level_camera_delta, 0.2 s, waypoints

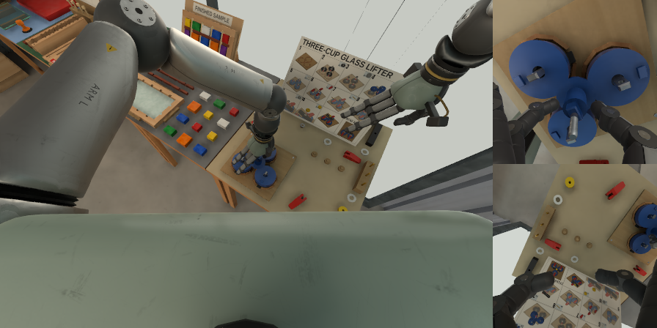R 355 392 298, 0 100 0, -100 0 -1, 45, tips 0 -32 129, 23 101 131, 0 31 130, -23 101 131. L 46 648 328, -4 100 -2, 89 5 46, 39, tips 0 29 145, 23 -95 135, 0 -27 146, -23 -99 132. Base. Camera 722, 0 91 42, 100 0 0

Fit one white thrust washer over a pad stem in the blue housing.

R499500500500500500499t500500500i500503497m500500499r500503497 L498477499500500500501t500501500i500495495m500499500r500497498 B500500500
